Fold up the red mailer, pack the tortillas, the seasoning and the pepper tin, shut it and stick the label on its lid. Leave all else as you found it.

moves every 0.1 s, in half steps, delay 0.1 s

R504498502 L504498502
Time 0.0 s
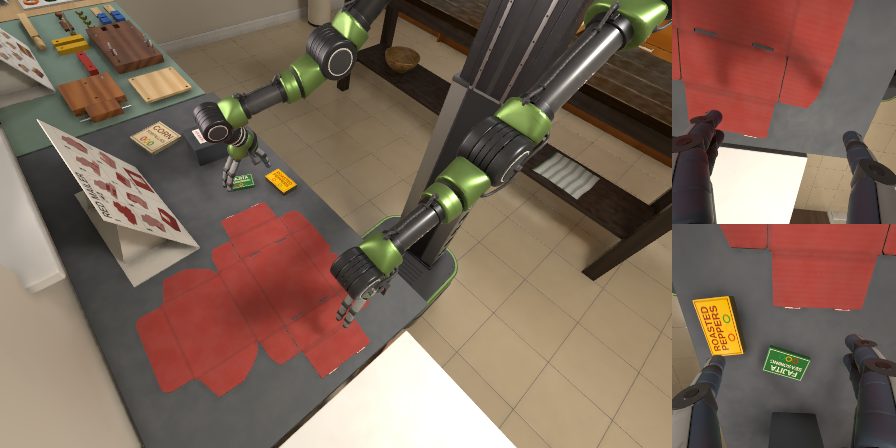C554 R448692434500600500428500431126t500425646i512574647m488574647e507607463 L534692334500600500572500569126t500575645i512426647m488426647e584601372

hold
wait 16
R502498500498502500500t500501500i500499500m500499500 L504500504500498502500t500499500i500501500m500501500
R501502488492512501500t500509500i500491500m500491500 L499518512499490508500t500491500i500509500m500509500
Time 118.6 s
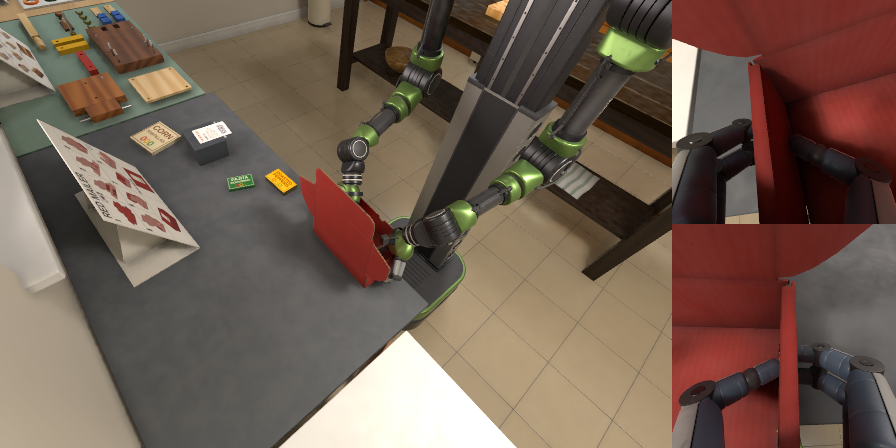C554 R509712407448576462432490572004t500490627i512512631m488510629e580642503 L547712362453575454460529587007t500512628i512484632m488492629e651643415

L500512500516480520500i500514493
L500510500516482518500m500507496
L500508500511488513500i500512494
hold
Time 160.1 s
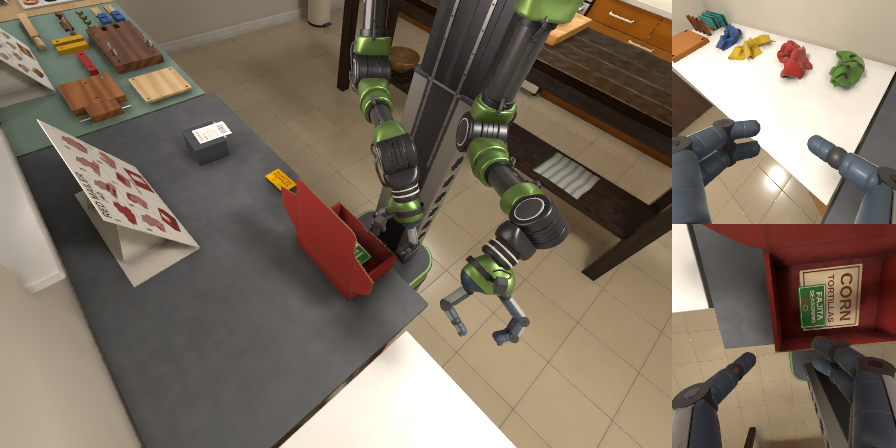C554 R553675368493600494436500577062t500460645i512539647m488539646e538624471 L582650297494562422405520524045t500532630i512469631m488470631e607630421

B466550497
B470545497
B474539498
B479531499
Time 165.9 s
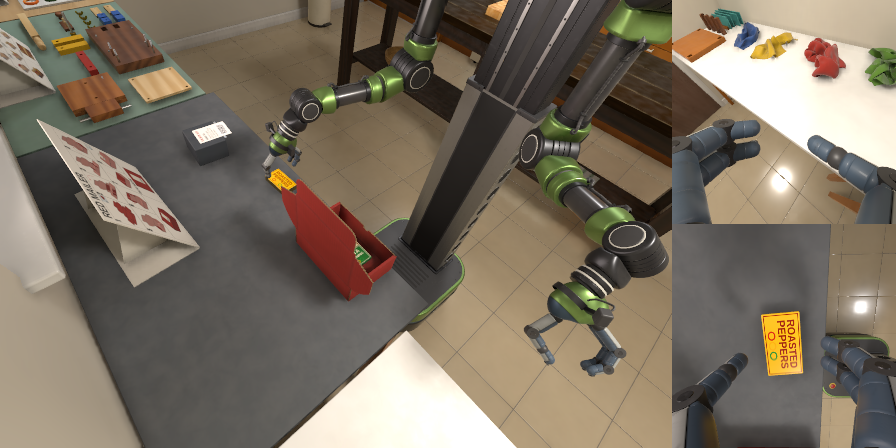C554 R471698449488599512571500570080t500451645i512548647m488548646e567630492 L616650287493562422405520525045t500532630i512469631m488470631e642630410

R498562500
R500544502
R502528502
R502518502
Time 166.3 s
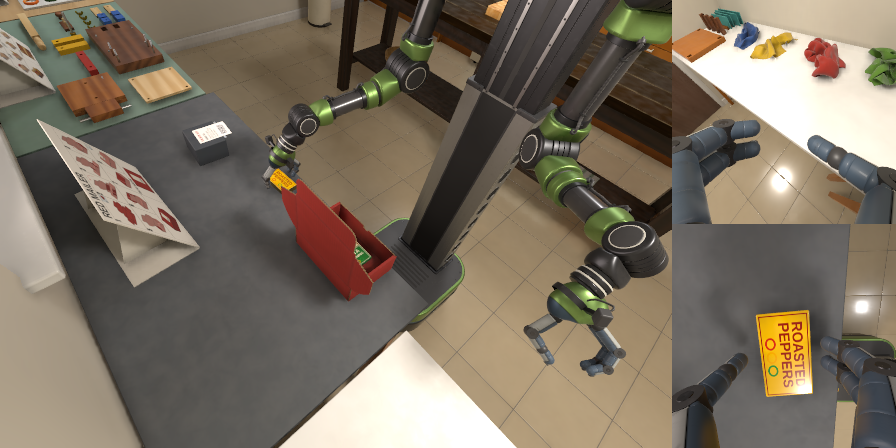C554 R470709449488599513571499570080t500451645i512548647m488548646e564630491 L616650287493562422405520525045t500532630i512469631m488470631e642630410

R502514502 L502498502
hold
R500504502
hold
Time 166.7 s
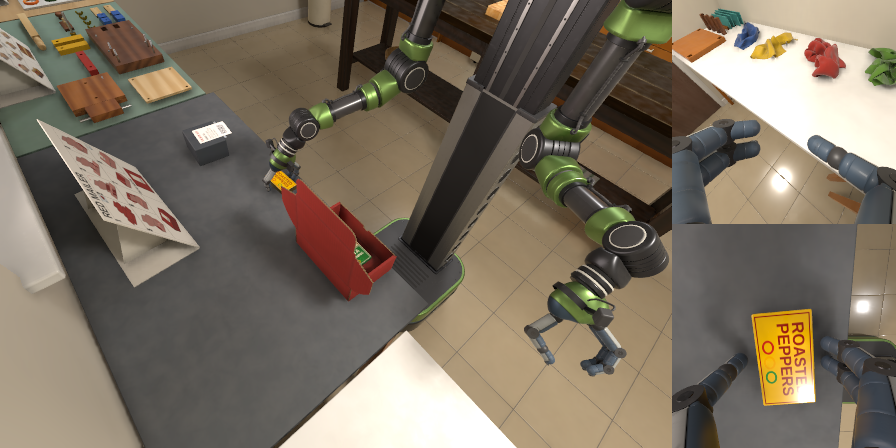C554 R470712449488599512571500570080t500451645i512548647m488548646e563630490 L616650287493562422405520525045t500532630i512469631m488470631e642630410

hold
Rt500505501i500496500m500495501
Rt500513500i500489499m500487500
Ri500488500
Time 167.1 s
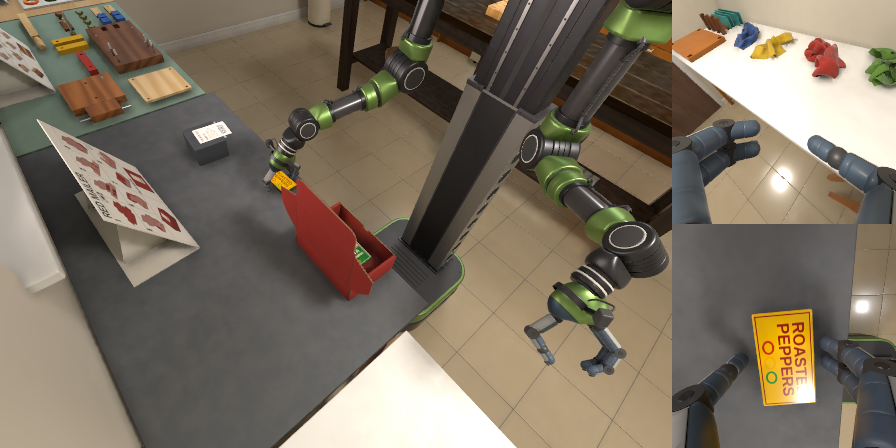C554 R470712449489599513571499570076t500454646i512546647m488548646e563630490 L616650287493562422405520525045t500532630i512469631m488470631e642630410

Rt500512500i500488500
Rt500505500i500494500m500488500
Rt500501500i500499500m500497501
Rt500509498i500493499m500494500
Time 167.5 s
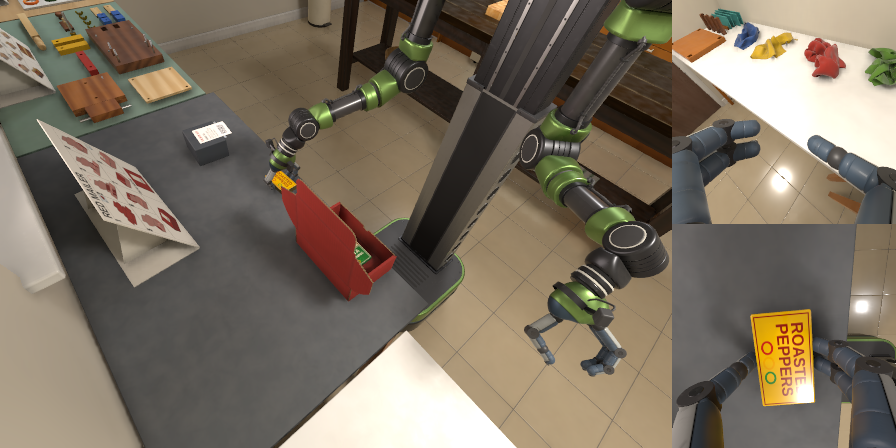C554 R470712449489599513571499570056t500464646i512537647m488538646e563630490 L616650287493562422405520525045t500532630i512469631m488470631e642630410

Rt500518495i500485497m500489499
Rt500524493i500479496m500483498
Ri500478495
Rt500522494i500476495m500481497
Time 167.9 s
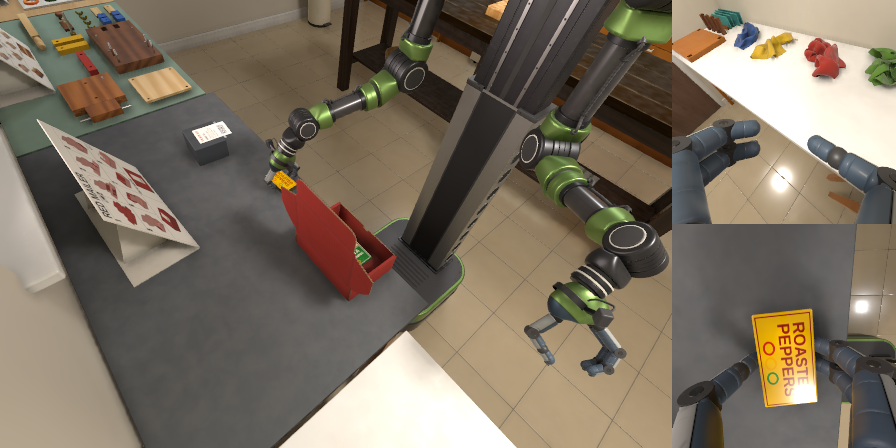C554 R470712449489599513571499570052t500468644i512537647m488538646e563630490 L616650287493562422405520525045t500532630i512469631m488470631e642630410

hold
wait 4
R505478491498486502500
R512454481500470502500
R519438468500460502500
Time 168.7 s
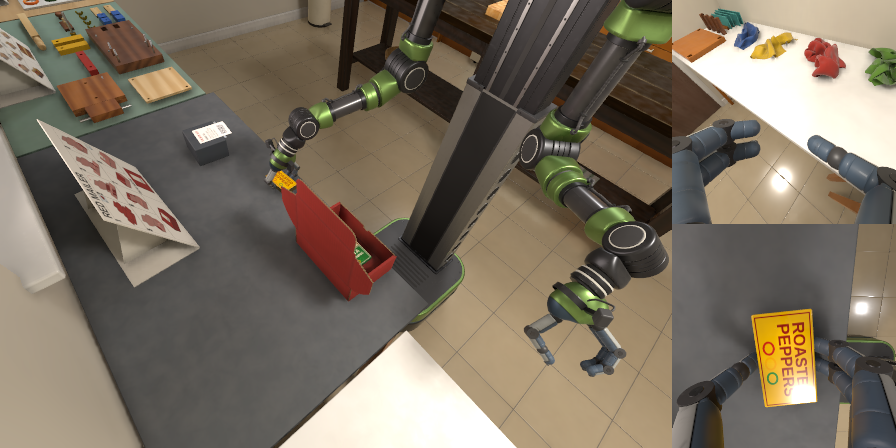C554 R471711448488599512568499574052t500468644i512536647m488537646e563630490 L616650287493562422405520525045t500532630i512469631m488470631e642630410

R528438459500458502500
R537442452498456500500
R543448445498456500500
R548452439498456498500
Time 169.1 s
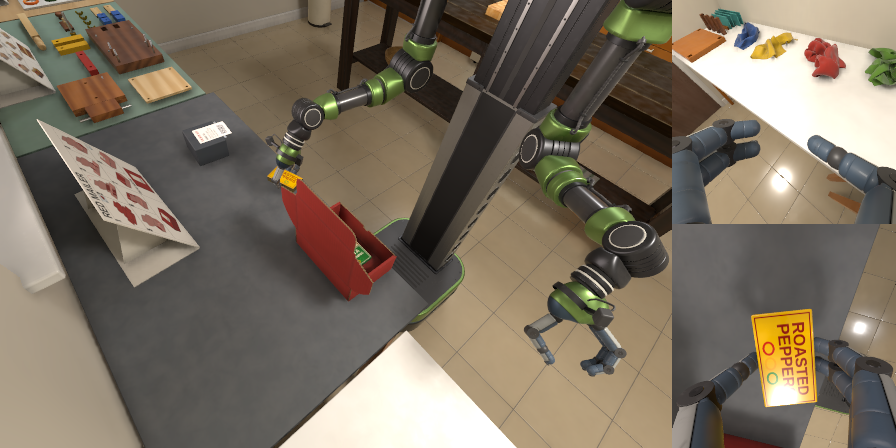C554 R476700440484598508546500589052t500468644i512536647m488537646e567630492 L616650287493562422405520525045t500532630i512469631m488470631e642630410

R553452432498458498500
R561454429498458498500
R565456425498458498500
R570462422498456498500
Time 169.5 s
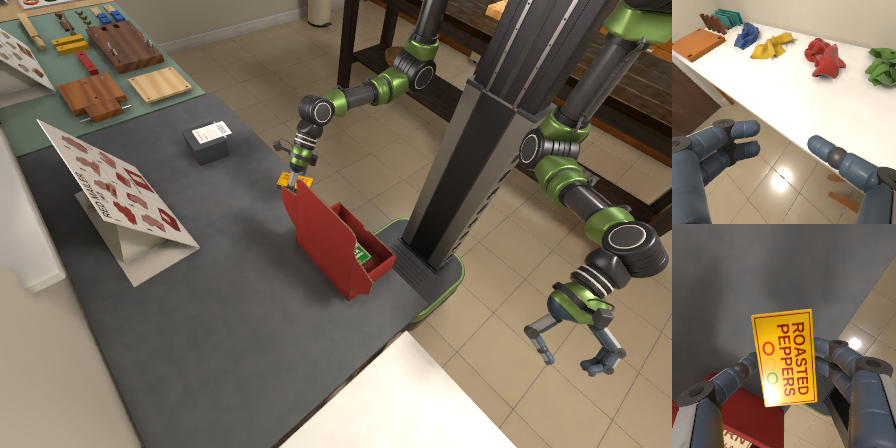C554 R486692428483598503520500598052t500468644i512536647m488537646e569630493 L616650287493562422405520525045t500532630i512469631m488470631e642630410

R572464420498456498500
R572470420496458498500
R570476420496458500500
R566482423498458500500
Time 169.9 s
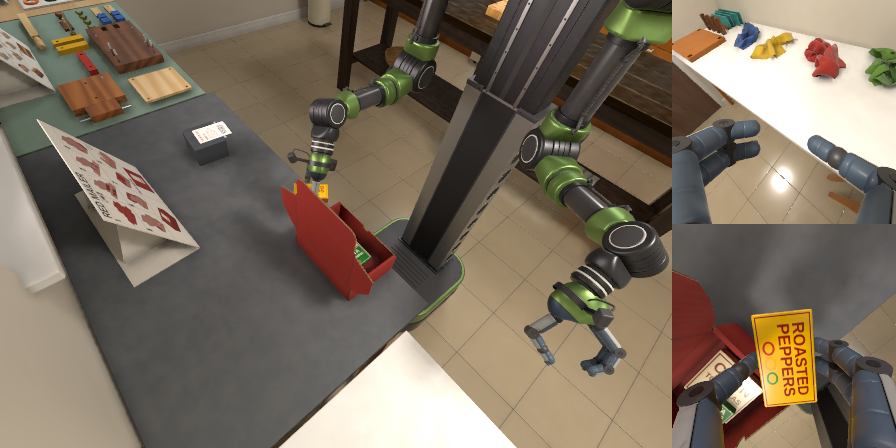C554 R498686413483599498494501600052t500468644i512536647m488537646e569630492 L616650287493562422405520525045t500532630i512469631m488470631e642630410

R563488427498456500500
R557494432498456500500
R554502438500456500500
R546508443500458500500
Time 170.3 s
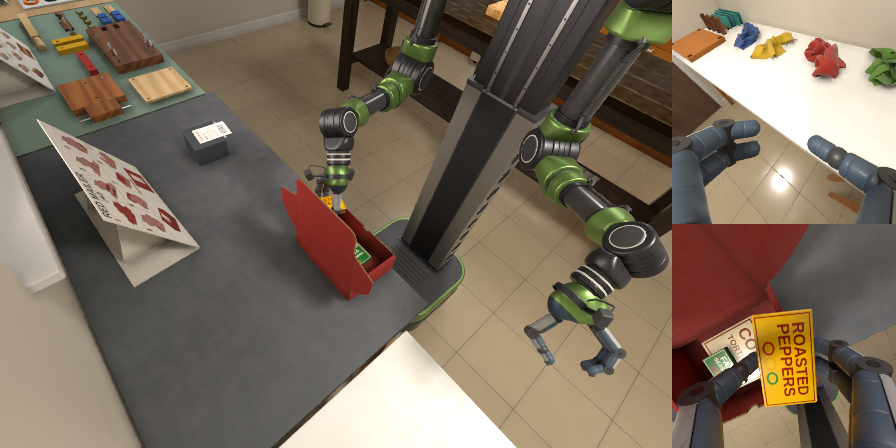C554 R510684399483598492467502594052t500468644i512536647m488537646e567630489 L616650287493562422405520525045t500532630i512469631m488470631e642630410

R539514450502458500500
R530522459502458500500
R523526467502460500500
R514518480500472498500
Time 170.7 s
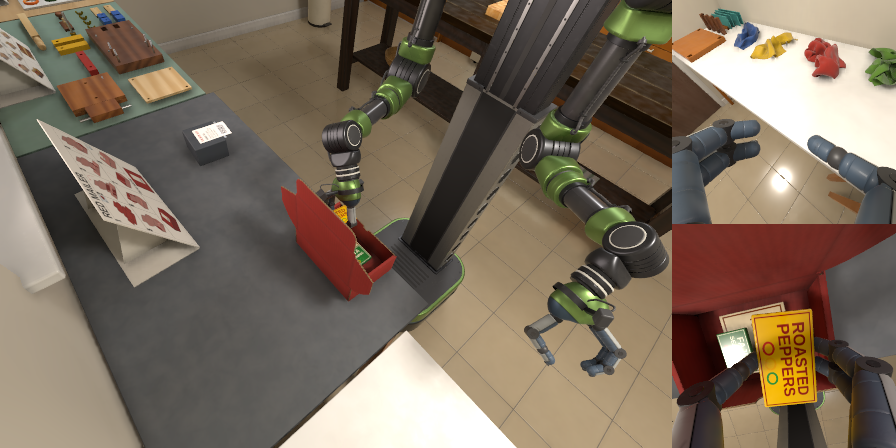C554 R516687390485598490443500582052t500468644i512536647m488537646e564629482 L616650287493562422405520525045t500532630i512469631m488470631e642630410

hold
hold
hold
hold
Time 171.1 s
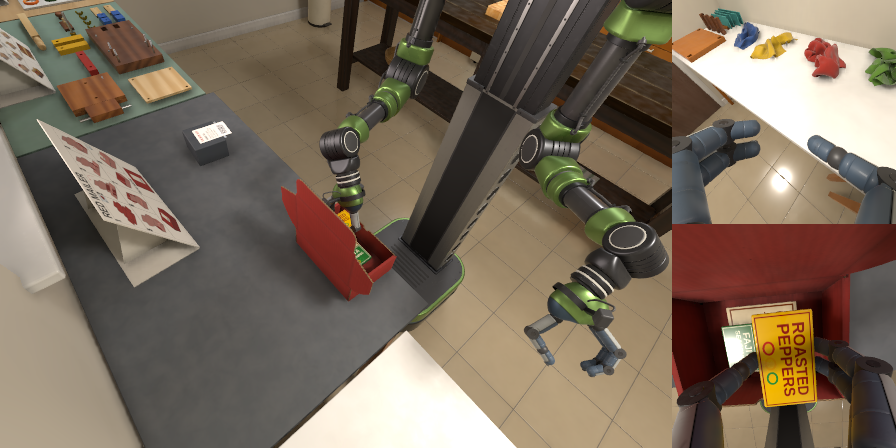C554 R518689388487599489436500577052t500468644i512536647m488537646e562628480 L616650287493562422405520525045t500532630i512469631m488470631e642630410

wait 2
R500500504
hold
R500498504
hold
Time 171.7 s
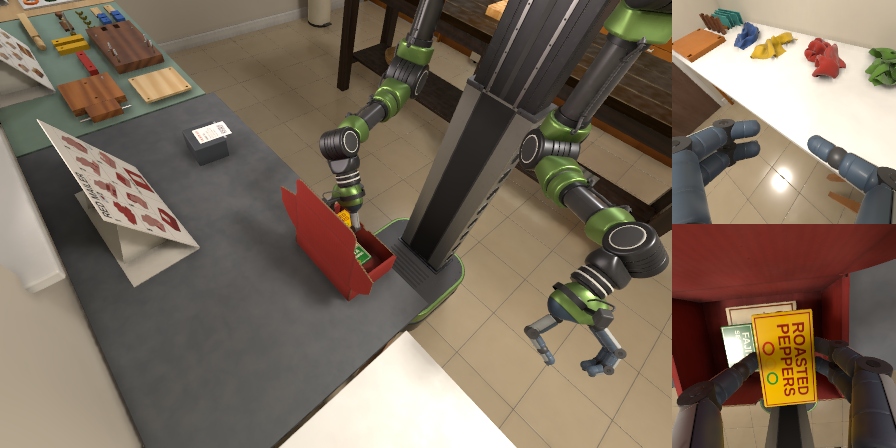C554 R518689388487599489436501577052t500468644i512536647m488537646e562628480 L616650287493562422405520525045t500532630i512469631m488470631e642630410

hold
hold
R500528502500500502500
R500558502
R500580504
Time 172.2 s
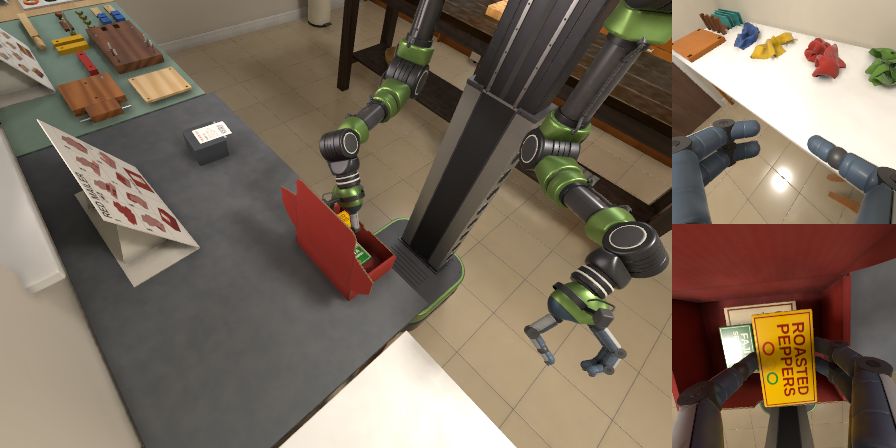C554 R517692388487598489436500577052t500468644i512536647m488537646e562628480 L616650287493562422405520525045t500532630i512469631m488470631e642630410

R500578504
R500558504
R500534504
R500518502
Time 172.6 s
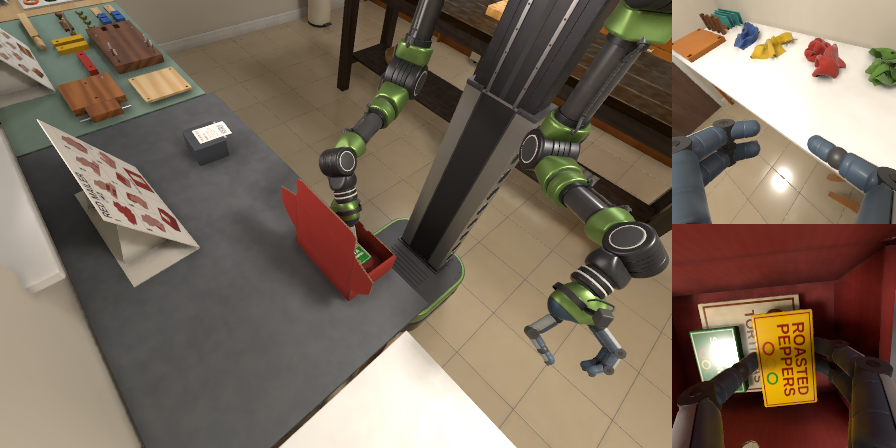C554 R517705388487598489436500577052t500468644i512536647m488537646e561628478 L616650287493562422405520525045t500532630i512469631m488470631e642630410

R500514502
R500508502
hold
hold
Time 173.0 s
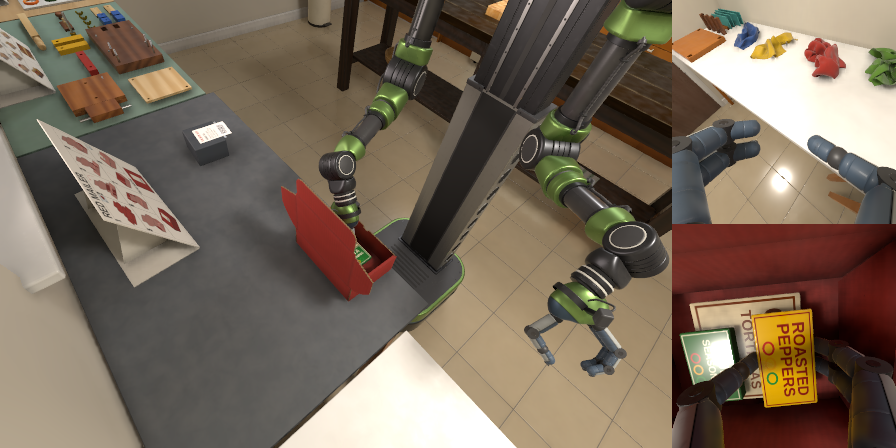C554 R517707389486598489436500577052t500468644i512536647m488537646e560628477 L616650287493562422405520525045t500532630i512469631m488470631e642630410

Rt500517497i500482497m500486498
Rt500506499i500494499m500495499
Rt500499500i500501500m500501500
Rt500498500i500502500m500502500
Rt500498500i500503500m500503500
